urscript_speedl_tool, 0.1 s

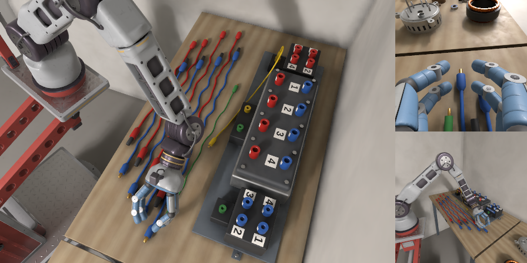R -116 795 232, -34 54 -77, -91 2 42, 31, tips 18 -23 147, 18 23 147, -18 23 147, -18 -23 146. Base. Camera 852, 0 85 53, 100 -1 0

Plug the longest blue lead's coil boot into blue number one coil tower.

speedl(in_tool([-0.050, 0.006, 0.034, 0.00, 0.00, 0.00]), a=5)
rq_move(209)
set_thumb([0.000, 0.029, 0.000])
set_index([0.000, -0.026, 0.000])
set_middle([0.000, -0.024, 0.000])
set_ring([0.000, 0.024, 0.000])
set_base([0.000, 0.000, 0.00])
